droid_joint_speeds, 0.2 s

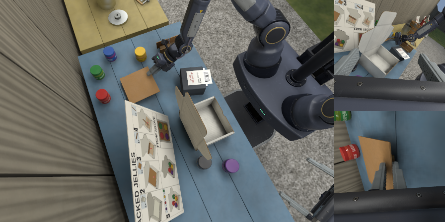R joints 28 42 -4 114 160 33 78, 536 -372 33, 78 -6 -63, -62 4 -78, 11. L joints 49 10 4 111 55 91 69, 371 277 314, 36 -92 -18, -83 -40 39, 110. Torso joints 517. Base. Camera 680 104 861, -14 -30 -94, -89 46 -1

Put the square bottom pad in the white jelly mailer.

[-0.10, -0.14, -0.08, 0.04, -0.05, -0.09, 0.12, 1.00, 0.00, 0.00, 0.00, 0.00, 0.00, 0.00, -0.01, 0.00, 0.002, 0.000, 0.000, 0.00]
